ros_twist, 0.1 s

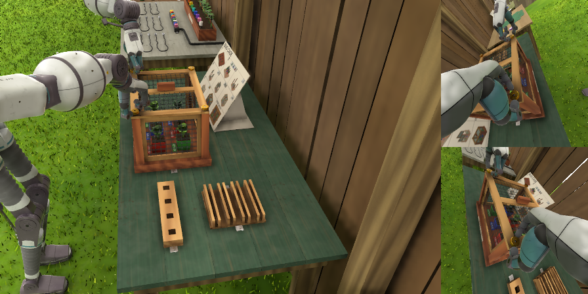R 541 -184 252, -1 0 -100, 65 76 0, 17, tips 25 32 133, 26 84 135, 9 54 91. L 544 173 254, -1 1 -100, -26 97 1, 17, tips 24 -32 133, 25 -85 135, 9 -54 92. Base. Camera 576 -1374 939, 18 80 -58, 98 -20 3

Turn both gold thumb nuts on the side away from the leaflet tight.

right_twist: {linear: {x: 0.006, y: 0.007, z: 0.001}, angular: {x: 0.01, y: 0.00, z: 1.16}}
right_gripper: {position: 0.017}
right_thumb: {thumb_x: 0.000, thumb_y: 0.000, thumb_z: 0.000}
right_index: {index_x: 0.000, index_y: 0.000, index_z: 0.000}
right_middle: {middle_x: 0.000, middle_y: 0.000, middle_z: 0.000}
left_twist: {linear: {x: -0.002, y: 0.005, z: -0.004}, angular: {x: 0.00, y: 0.04, z: 1.22}}
left_gripper: {position: 0.017}
left_thumb: {thumb_x: 0.000, thumb_y: 0.000, thumb_z: 0.000}
left_index: {index_x: 0.000, index_y: 0.000, index_z: 0.000}
left_middle: {middle_x: 0.000, middle_y: 0.000, middle_z: 0.000}
cmd_vel: {linear: {x: 0.000, y: 0.000}, angular: {z: 0.00}}
